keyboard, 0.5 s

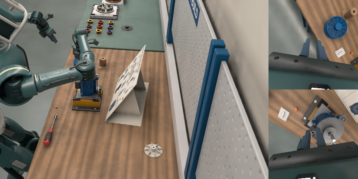R -221 1019 1639, 4 100 4, 75 0 -66, 18. L -445 1026 1958, 34 87 37, 73 0 -68, 20. Base. Camera 1211, 3 57 82, 100 -6 0

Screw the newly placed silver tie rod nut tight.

R> k2 j2
